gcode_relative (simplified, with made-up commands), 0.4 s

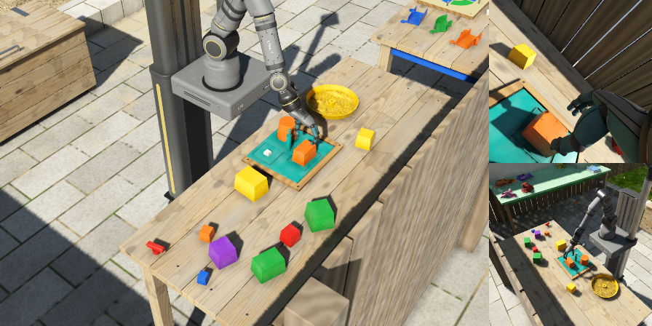R 439 -21 106, 0 1 -100, 100 -2 0, 54, tips 12 6 104, 18 72 106, 3 72 105. Base. Camera 1179 -1238 1335, -46 56 -69, 78 63 -2

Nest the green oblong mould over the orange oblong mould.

G91 G1 X0.0 Y0.1 Z1.0 A0.0 B0.0 C0.0 S54.1
